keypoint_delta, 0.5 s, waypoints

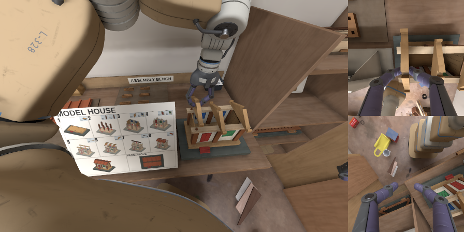R 382 264 47, -1 100 -1, -90 0 43, 34, tips 0 -25 146, 0 25 147. L 92 323 333, -5 100 1, 99 5 11, 9, tips 0 12 145, 0 -14 146. Base. Head 25 50. Camera 550, 0 77 64, 100 0 0

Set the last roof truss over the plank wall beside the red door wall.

R500500501503500497495500501t500500500i500500500 L495517479490499497508500500t500474485i500538476 B500500500 E499500
